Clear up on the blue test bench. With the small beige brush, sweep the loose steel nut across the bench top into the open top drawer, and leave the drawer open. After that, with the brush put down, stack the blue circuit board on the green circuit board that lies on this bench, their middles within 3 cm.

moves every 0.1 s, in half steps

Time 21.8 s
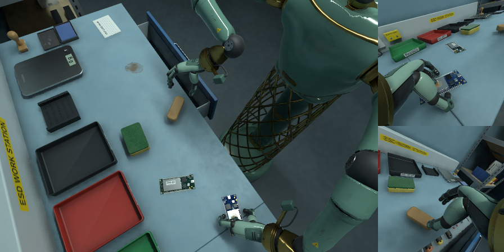C565 R499634343479595476407489536054t512506605i517573606m504573605e511584396 L538662257489585552598500521034t513492593i513429593m505463562e582587269

hold
hold
hold
hold
L503502502t500500499
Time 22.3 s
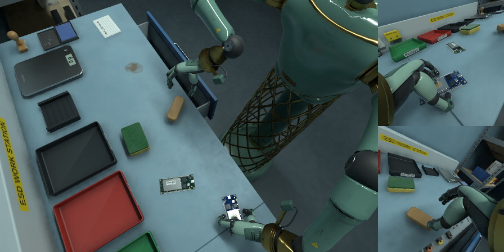C565 R499634343479595476407489536054t512506605i517573606m504573605e511584396 L537662256489585552598500521034t513492593i513429593m505463562e582587269

L502504504t500496498i500504498
L502504504t500495498i500505498
hold
Lt499495499i500505500
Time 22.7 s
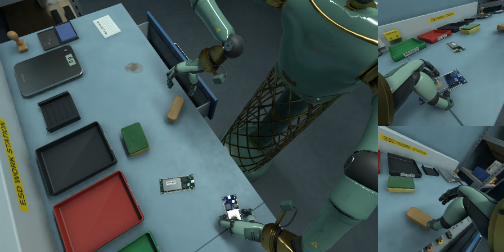C565 R499634343479595476407489536054t512506605i517573606m504573605e511584396 L537663257489585552598500521028t514489591i513432591m505463562e582588269

Lt500495500i501505501
hold
Lt499500500i500501500
Lt500498499i500503499m500500499
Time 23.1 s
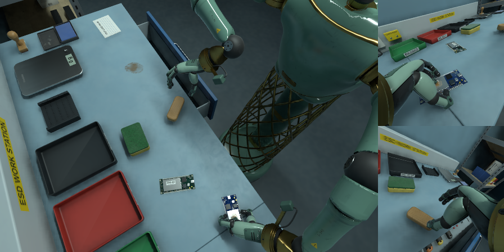C565 R499634343479595476407489536054t512506605i517573606m504573605e511584396 L537663256489585552598500521025t514487591i514435592m505463562e582588269

Lt500496499i500505498m500500497
hold
Lt500495499m500500497
Lm500500497
hold
